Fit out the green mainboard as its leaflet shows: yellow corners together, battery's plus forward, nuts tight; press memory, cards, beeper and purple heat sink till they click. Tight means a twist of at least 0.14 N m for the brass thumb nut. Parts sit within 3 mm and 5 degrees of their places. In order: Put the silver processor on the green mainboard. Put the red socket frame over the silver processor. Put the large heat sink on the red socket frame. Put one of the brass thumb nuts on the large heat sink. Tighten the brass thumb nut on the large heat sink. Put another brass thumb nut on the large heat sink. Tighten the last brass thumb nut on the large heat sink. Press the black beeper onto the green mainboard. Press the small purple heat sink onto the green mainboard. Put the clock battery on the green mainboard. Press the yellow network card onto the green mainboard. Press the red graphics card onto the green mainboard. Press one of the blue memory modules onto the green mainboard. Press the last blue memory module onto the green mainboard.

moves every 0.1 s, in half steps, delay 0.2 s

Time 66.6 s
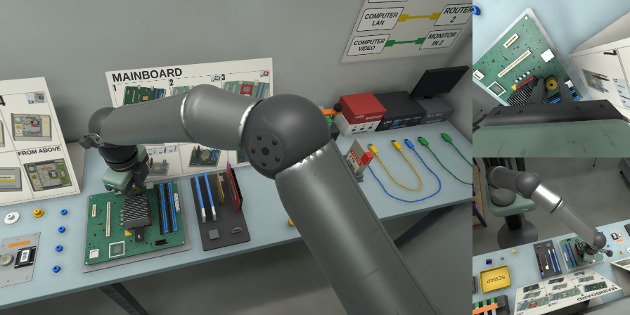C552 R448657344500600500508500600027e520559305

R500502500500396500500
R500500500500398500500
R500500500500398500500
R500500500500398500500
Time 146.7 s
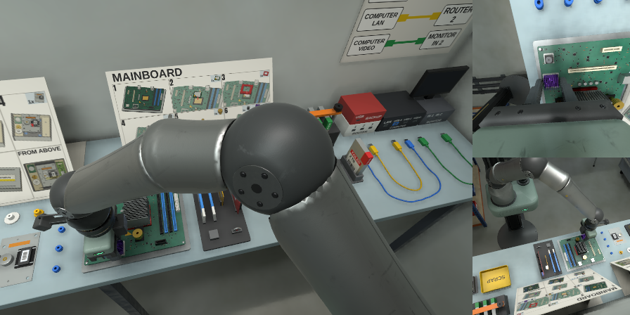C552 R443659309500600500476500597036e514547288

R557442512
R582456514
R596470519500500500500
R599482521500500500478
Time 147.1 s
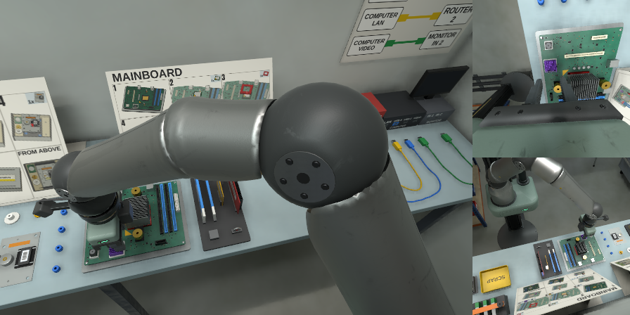C552 R453647311500600500476500597036e526537285

R601490522
R602494521
R602498521
R599504521
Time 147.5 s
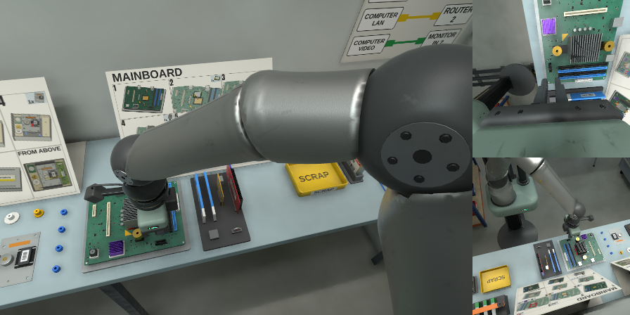C552 R475643316499600500476499597014e541528282

R599510521
R598516520
R589526519
R575534517
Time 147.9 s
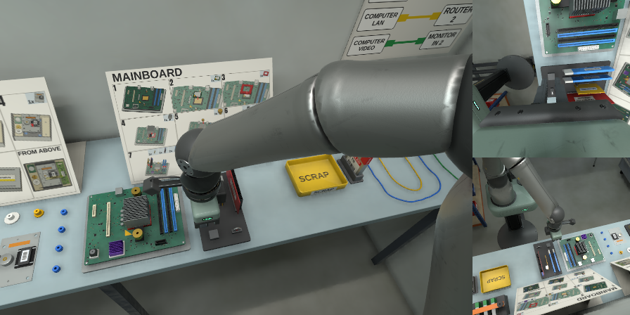C552 R498645321499600500476500597014e551524279

R551534510
R525530505
R509518501
R502506501
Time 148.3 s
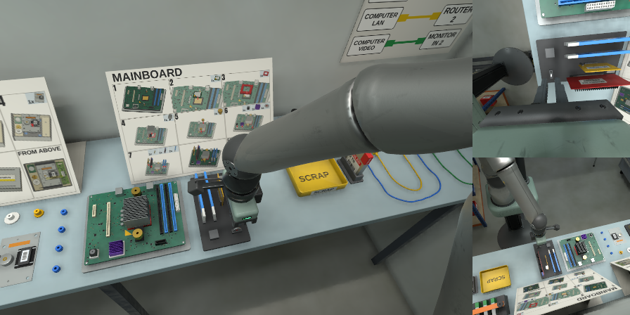C552 R512652324499600500476500597014e554525282

hold
hold
hold
R500510500
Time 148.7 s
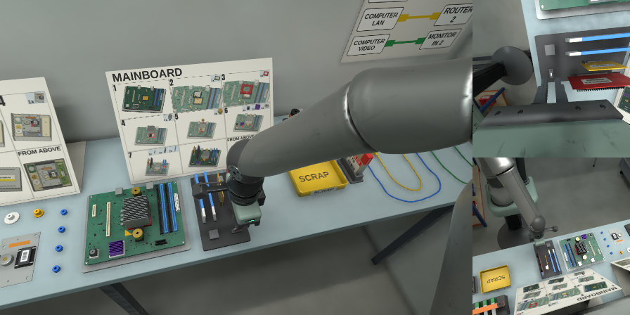C552 R512653324500600500476500597014e554525283

R500522500502500501500
R500536500
R500544500503500499500
R500538500
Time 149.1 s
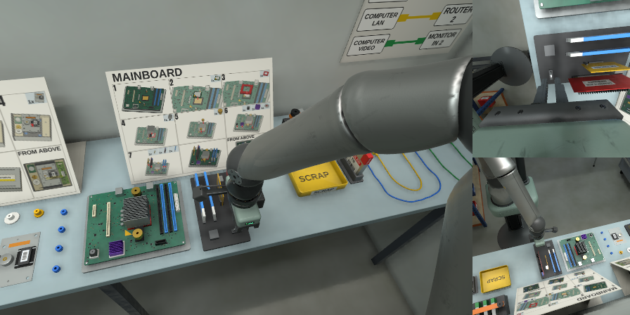C552 R512658324499600501476499597014e552527285

R500526500502500501500
R502514501
hold
R500500500
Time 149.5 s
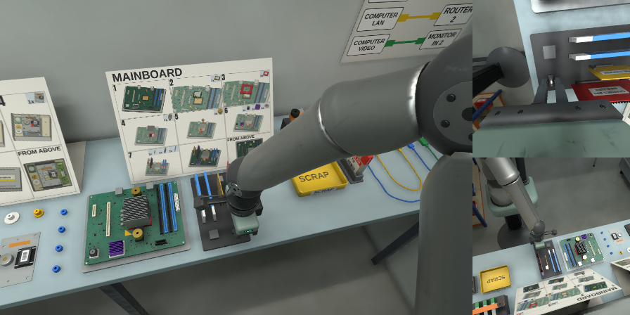C552 R513664324499600502476498597014e550530289

R500500500500500500486
hold
hold
hold
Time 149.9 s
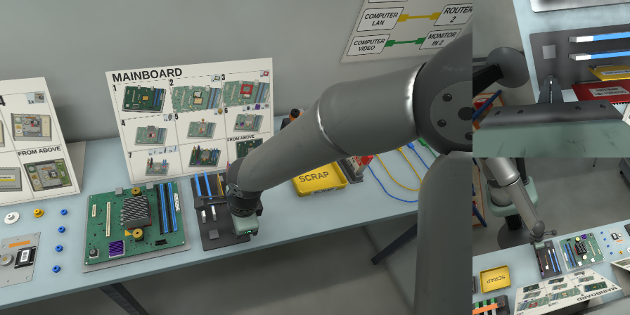C552 R513664324499600502476498597002e550530289

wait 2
R500490500
R497478501
R485462497
R467452492
R440460486
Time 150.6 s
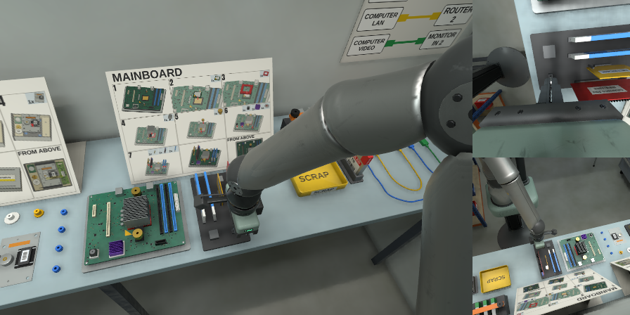C552 R512661324499600502476498597002e551528286

R412474479498500499500
R399484478
R399490478
R399494478497500501500
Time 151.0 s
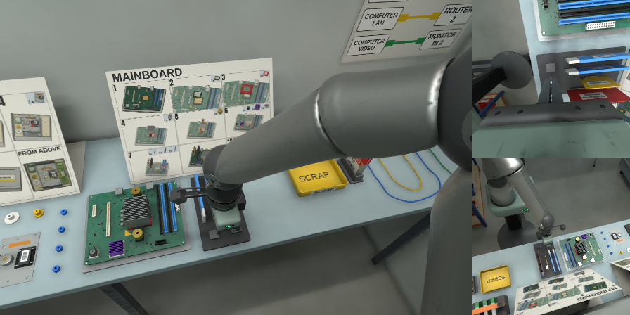C552 R496653320500600502476498597002e545528283

R402500477
R414504481
R431508485
R460516492
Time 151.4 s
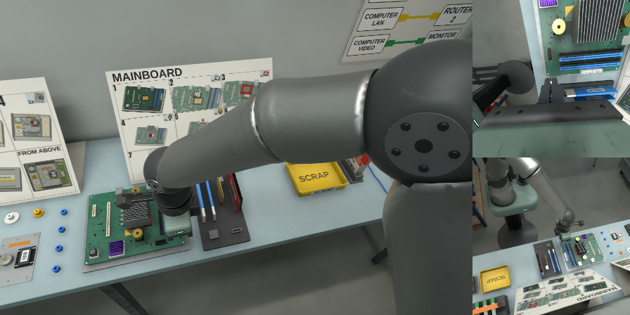C552 R475652315500600500476500597002e533533285

R488522497
R500516500
R502506501
hold
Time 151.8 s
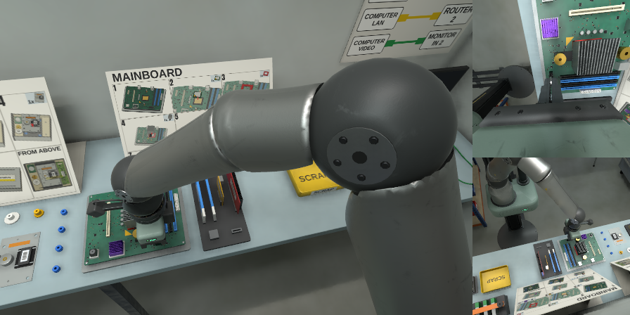C552 R467656314500600500476500597002e529536287

hold
R500500500
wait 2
R500504500
R500508500
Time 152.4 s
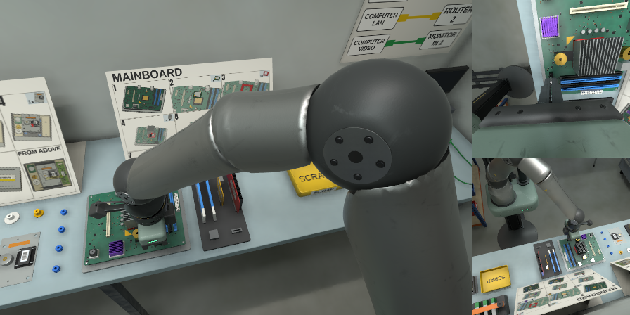C552 R467656314500600500476500597002e529536287

R500514500
R500516500
R500516500
R500516500
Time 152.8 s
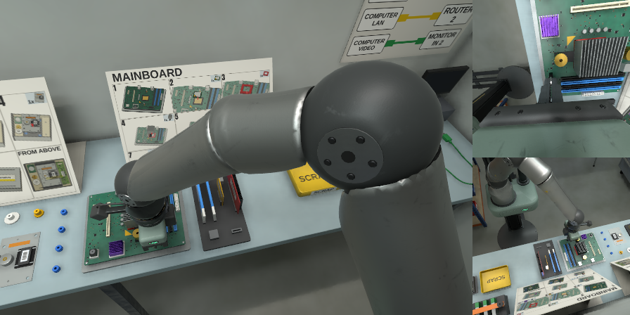C552 R468659314500600500476500597002e528538288

hold
hold
R500504500500500500514
R500504500500500500510
hold
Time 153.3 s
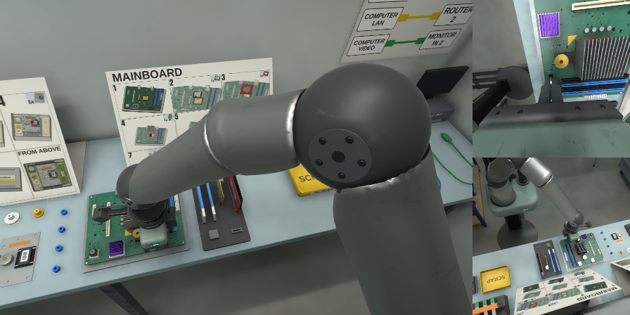C552 R468660314500600500476500597002e527538288

hold
hold
hold
R498486499
R500470500500502500500
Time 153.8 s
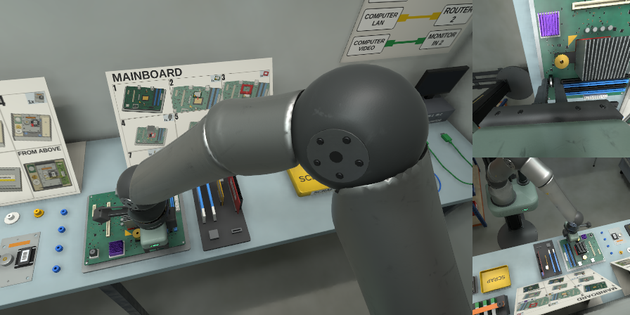C552 R468661314500600500476500597012e527539288

R507456507500510500500
R514450515498518499500
R520460523498526499500
R525476527498532499500
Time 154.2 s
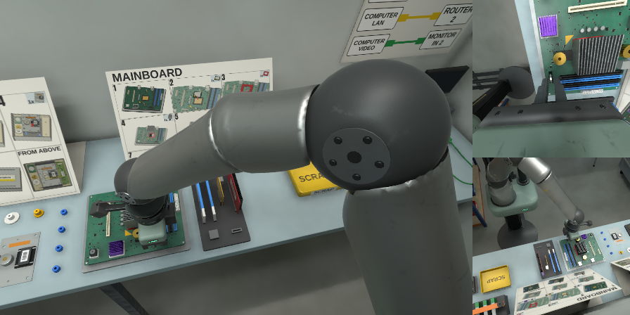C552 R469654315500600500481500598012e531535286

R526486530500536500500
R528488531499536502500
R528490531497536501500
R528492531498536499500
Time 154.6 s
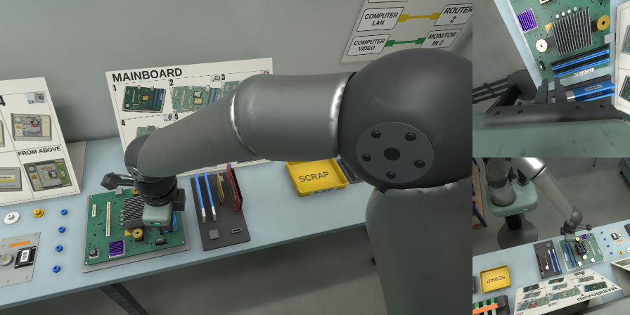C552 R474648321500600500506500600012e535532285

R526492530500536500500
R529492529500536500500
R529494529500538500500
R528496531500536500500
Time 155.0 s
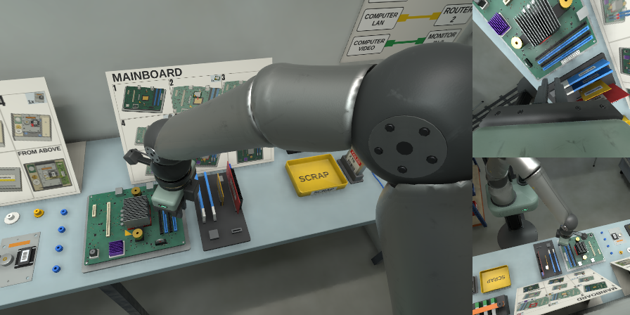C552 R480646328499600499534501594012e537531285

R528496531499536502500
R528496531499536502500
R526496530499536502500
R526496530498536499500
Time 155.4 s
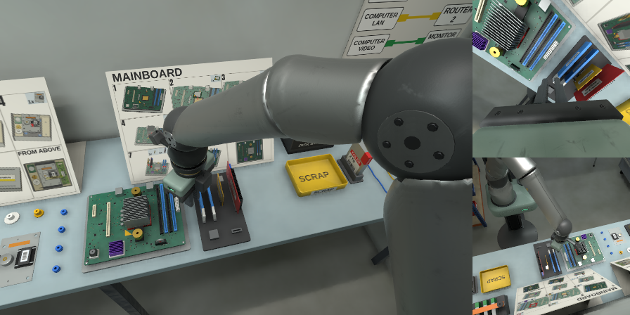C552 R486645335498600498559502581012e539531286

R528496531498536499500
R528498531500536500500
R528500531501536503500
R526500530499536502500
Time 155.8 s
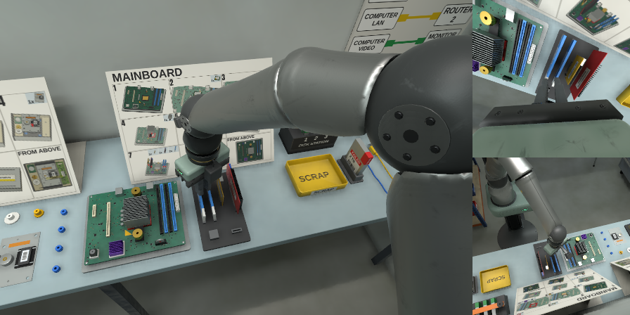C552 R492644341498600498579503561012e540531287

R528500531500536500500
R526502530500536500500
R522504525500528500500
R515504517500520500500
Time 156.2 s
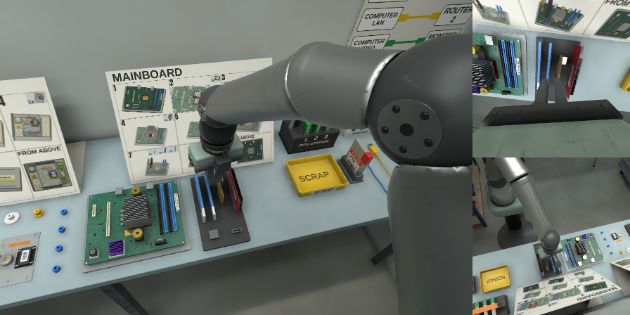C552 R498644348496600499593504536012e541532289

R509504508500512500500
hold
hold
hold
